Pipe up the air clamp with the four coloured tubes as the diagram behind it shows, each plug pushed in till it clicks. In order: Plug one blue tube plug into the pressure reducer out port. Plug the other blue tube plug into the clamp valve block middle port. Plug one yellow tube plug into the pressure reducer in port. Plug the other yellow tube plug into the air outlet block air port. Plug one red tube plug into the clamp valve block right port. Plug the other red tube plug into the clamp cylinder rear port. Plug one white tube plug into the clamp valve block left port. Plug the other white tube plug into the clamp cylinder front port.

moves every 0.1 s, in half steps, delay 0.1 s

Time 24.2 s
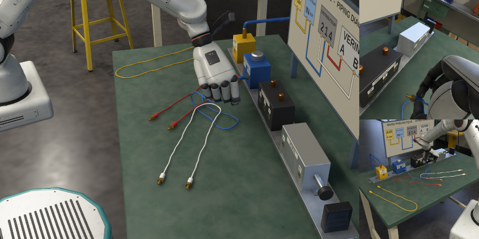C535 R537713566524597507520502402000t524552654i527579657m510564589r486561579l469559572e419604588

R511516491493514499500
hold
hold
hold
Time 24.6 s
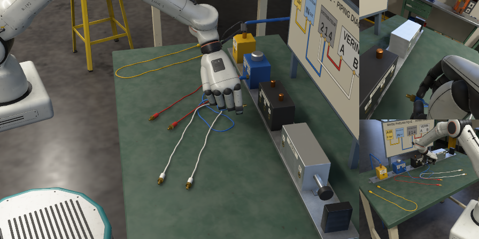C535 R539717564525597502511499401000t524552654i527579657m510564589r486561579l469559572e422608589

hold
R510502501499502501500
R523508503500504506500
R540514505501506510500t503509496
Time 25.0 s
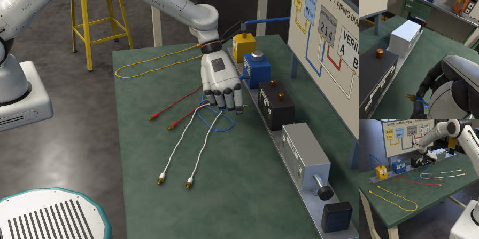C535 R541717564525597501510498401000t524552654i527579657m510564589r486561579l469559572e425612589

R550516507500508511500
R547512507
R533504507500502503500
R517496503
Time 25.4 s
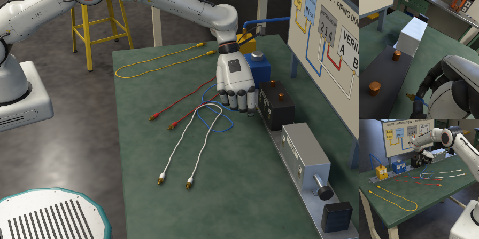C535 R550721565518598500506499400000t525552654i527579657m510564589r486561579l469559572e434627590

hold
hold
R497498500
hold
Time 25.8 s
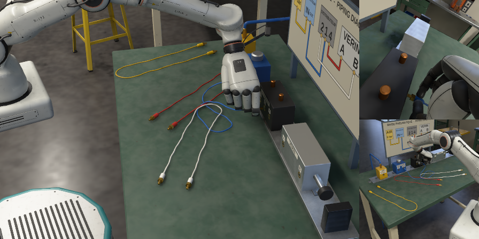C535 R552720566518598500505499400000t525552654i527579657m510564589r486561579l469559572e434628590

R500498500500494497500
R504500501500488497500
R507498501500490500500
R507498501
